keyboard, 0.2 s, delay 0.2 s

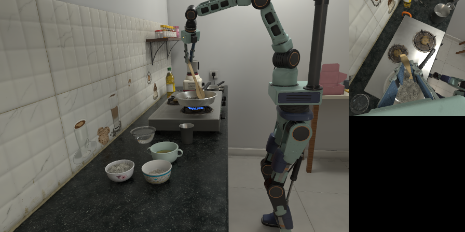R 83 112 1539, -7 90 42, 88 -14 45, 20. Base. Camera 501, -2 29 96, 100 6 0

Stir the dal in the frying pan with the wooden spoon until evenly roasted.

> a16 r2 s5 k2 e1 j4 x20
